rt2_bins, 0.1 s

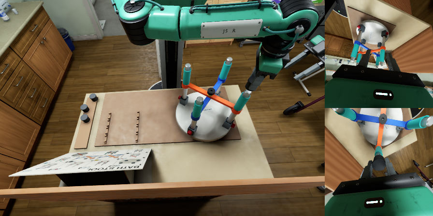R 582 204 358, 0 0 -100, -92 40 0, 37. L 517 398 315, 8 -64 -76, 99 13 0, 50. Base. Camera 916 -107 766, -54 0 -84, 8 100 -5

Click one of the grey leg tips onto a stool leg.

0 128 128 123 128 127 128 255 128 128 128 128 128 128 140 128 128 128
